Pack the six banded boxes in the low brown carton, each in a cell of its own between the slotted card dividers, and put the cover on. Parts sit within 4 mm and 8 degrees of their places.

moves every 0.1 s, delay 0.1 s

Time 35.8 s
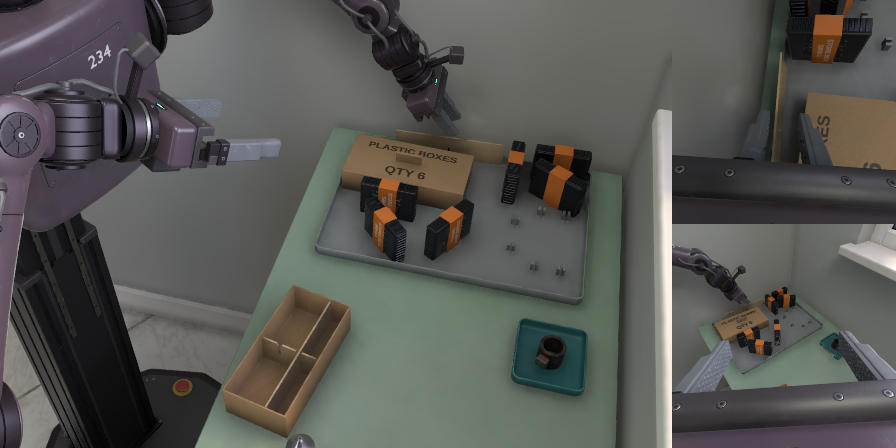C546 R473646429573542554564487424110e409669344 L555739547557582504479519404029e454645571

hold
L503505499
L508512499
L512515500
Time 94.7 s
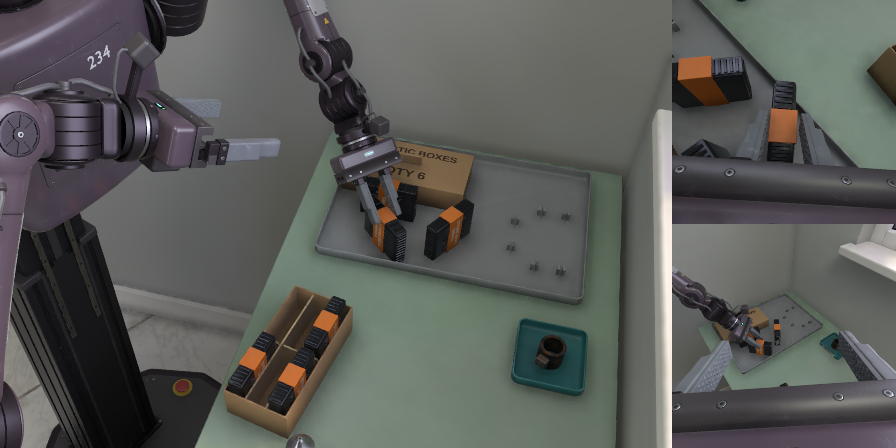C546 R473646429573542554564487424110e409669344 L521746490536571439414500450028e466636568

L498499500500500500496
hold
L498499500500500500496
L499497500
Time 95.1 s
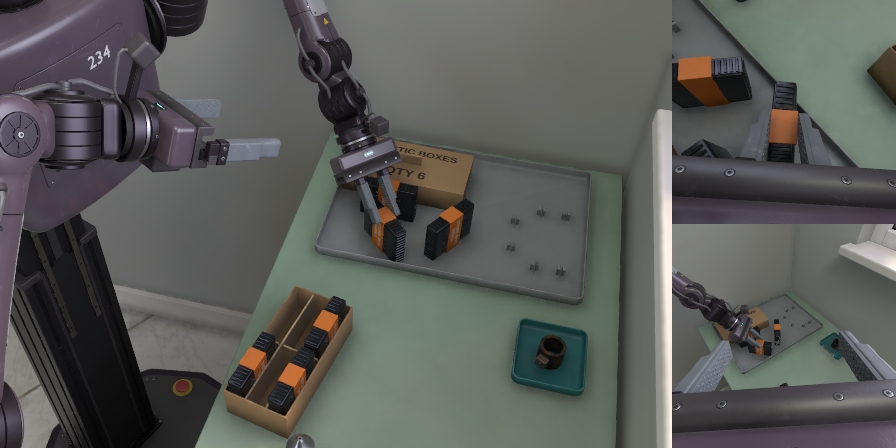C546 R473646429573542554564487424110e409669344 L520746490536571439414500450027e466636568

L499484500
L497470498500501500500
L489465489501505499500
L481467480501511499500
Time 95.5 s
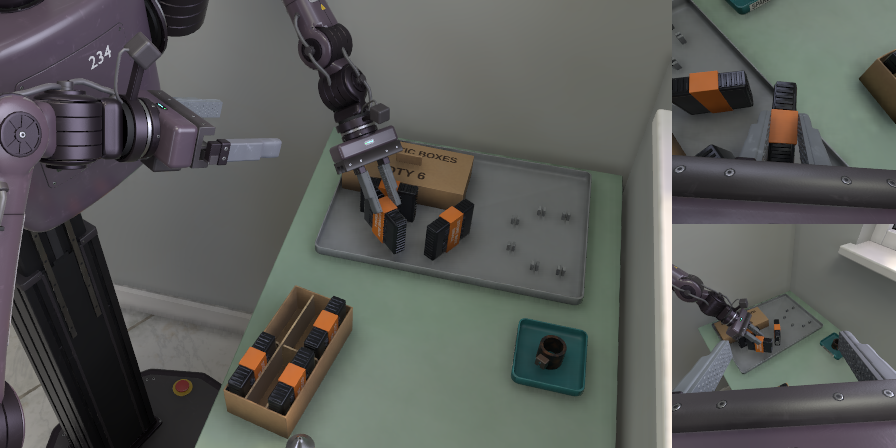C546 R473646429573542554564487424110e409669344 L519735488534571438412501453027e458632570

L476476473502515499500e494497501
L473486469502517498500e504503499
L472490467502518498500
L471491468502518498500
